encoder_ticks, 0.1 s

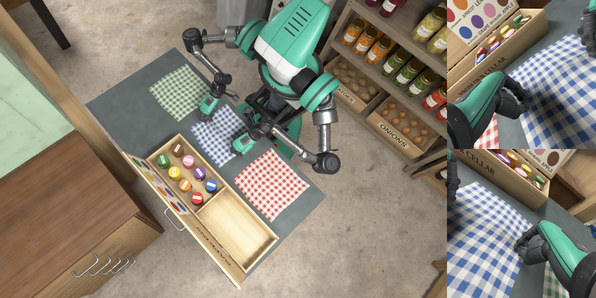R joints 83 53 -63 137 49 -91 76, 476 -96 14, 2 11 -99, 100 0 2, 0, tips 13 43 121, 24 46 124, 6 62 124, -10 40 60, -21 40 54. L joints 71 51 -49 134 49 -89 61, 488 100 15, 0 -11 -99, -99 14 -2, 6, tips 15 -29 124, 24 -48 125, 6 -53 125, -10 -41 66, -21 -39 59. Torso joints 112. Base. Camera 922 387 1264, -29 -24 -93, -73 68 5
2998,2652,1333,3605,2603,1013,2917,0,13,43,121,24,46,124,6,62,124,-10,40,60,-21,40,54,2855,2628,1489,3577,2603,1030,2741,6,15,-29,124,24,-48,125,6,-53,125,-10,-41,66,-21,-39,59,112,0,0,2048

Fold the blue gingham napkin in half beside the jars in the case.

3005,2649,1341,3604,2615,1005,2915,28,16,23,125,24,65,125,6,66,127,-10,40,66,-21,39,59,2862,2625,1494,3577,2613,1021,2740,21,15,-30,125,24,-63,125,6,-71,125,-10,-41,66,-21,-39,59,112,0,0,2048
